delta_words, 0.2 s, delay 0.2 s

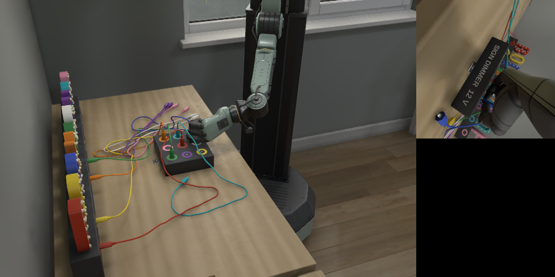R -75 774 1279, -84 28 46, -44 12 -89, 0, tips 22 42 128, 25 67 131, 8 55 76, -14 52 67. Base. Camera 840, 0 53 85, 100 1 0

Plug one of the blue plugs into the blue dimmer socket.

R down 11 away 4 tipaway 0t504518491i503484489m500500500r500500500 B500500500
